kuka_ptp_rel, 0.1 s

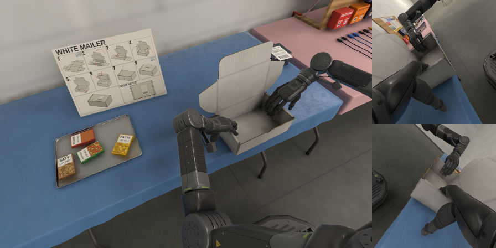R joints 48 28 -42 69 91 -79 -75, 507 -132 797, -1 17 -99, -7 98 17, 96, tips 15 -10 124, 21 104 124, 4 104 126, -12 105 121, -29 105 102. L joints 35 29 -25 81 80 -82 -67, 484 159 799, 2 -17 -99, -8 98 -17, 96, tips 15 11 123, 21 -105 125, 4 -104 125, -12 -105 121, -27 -103 103. Torso joints 284. Base. Camera 110 428 1454, 60 -20 -77, -39 -92 -6

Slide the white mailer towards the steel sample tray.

R: PTP_REL {A1 -0.04, A2 0.05, A3 0.02, A4 0.08, A5 0.02, A6 0.00, A7 0.00}
R: SET_index({index_x 0.1, index_y -1.1, index_z -1.0})
L: PTP_REL {A1 -0.02, A2 0.01, A3 -0.01, A4 0.10, A5 -0.03, A6 0.01, A7 0.07}
L: GRIP(95.7)
SET_base({forward 0.9, left 1.3, turn_left 0.04})
